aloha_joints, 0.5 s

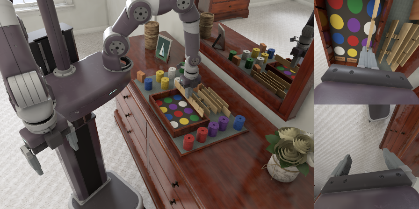R joints 16 -2 12 126 0 45 -16, 319 -263 361, 0 0 -100, 0 100 0, 94. L joints 51 38 29 103 -3 10 -73, 272 457 118, 0 1 -100, 42 91 1, 3. Torso joints 950. Base. Camera 761 -384 877, -48 58 -65, 76 65 2
[0.896, 0.658, 0.499, 1.803, -0.052, 0.173, -1.277, 0.03, 0.279, -0.043, 0.210, 2.195, -0.002, 0.781, -0.278, 1.00, 0.950, 0.000, 0.000, 0.000]

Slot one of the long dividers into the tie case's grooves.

[0.882, 0.682, 0.556, 1.831, -0.043, 0.069, -1.270, 0.00, 0.282, -0.043, 0.210, 2.195, 0.000, 0.780, -0.282, 1.00, 0.950, 0.000, 0.000, 0.000]
